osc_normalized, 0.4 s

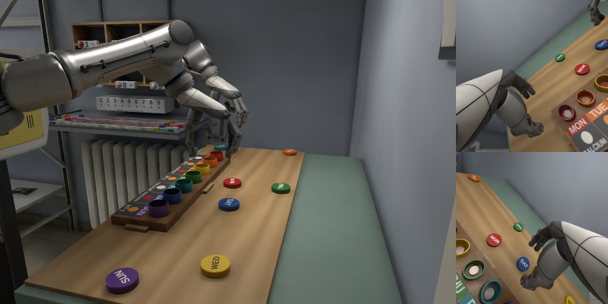R 673 54 996, 0 -1 -100, 93 37 -1, 64, tips 12 10 134, 26 92 135, 7 90 135, -11 43 71. L 603 359 998, 0 -1 -100, -100 6 0, 63, tips 12 -12 134, 26 -91 136, 7 -92 135, -10 -44 72. Base. Camera 948 -630 1208, -31 91 -28, 95 32 0

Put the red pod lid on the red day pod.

[0.055, 0.405, -0.202, 0.002, -0.001, 0.204, -0.10, 0.000, 0.038, 0.000, 0.000, -0.017, -0.001, 0.000, -0.020, -0.002, 0.006, 0.000, 0.000, -0.219, 0.431, -0.145, 0.006, -0.009, 0.085, -0.10, -0.003, -0.025, 0.000, -0.001, 0.008, 0.000, 0.000, 0.018, 0.000, -0.002, -0.001, -0.006, 0.000, 0.000, 0.000]
